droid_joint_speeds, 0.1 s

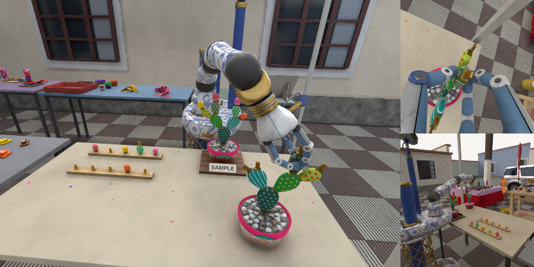R joints -10 61 12 35 26 72 13, 697 299 256, 7 60 -80, 100 -8 2, 10, tips 0 -25 145, 5 4 144, -7 5 144. Torso joints 582. Base. Camera 1125 120 506, -90 -12 -41, -14 99 2

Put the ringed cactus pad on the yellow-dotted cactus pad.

[0.00, 0.00, 0.00, 0.00, 0.00, 0.00, 0.00, 0.95, 0.000, 0.000, 0.000, 0.000, 0.000, 0.000, 0.000, 0.000, 0.000, 0.000, 0.000, 0.000, 0.00]
